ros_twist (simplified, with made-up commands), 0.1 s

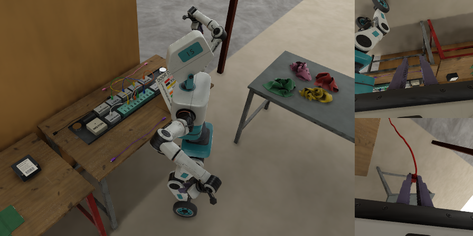R 61 -764 391, -28 -48 -83, -17 -82 54, 14. L -2 555 226, 50 -30 -81, 52 86 0, 31. Base. Camera -32 1290 1496, 8 -69 -72, -99 -16 5

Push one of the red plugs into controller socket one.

right_twist: {linear: {x: -0.012, y: -0.069, z: 0.186}, angular: {x: -0.75, y: -0.20, z: 0.77}}
right_gripper: {position: 0.000}
left_twist: {linear: {x: 0.000, y: 0.000, z: 0.000}, angular: {x: 0.00, y: 0.00, z: 0.00}}
left_gripper: {position: 0.031}
cmd_vel: {linear: {x: 0.000, y: 0.000}, angular: {z: 0.00}}
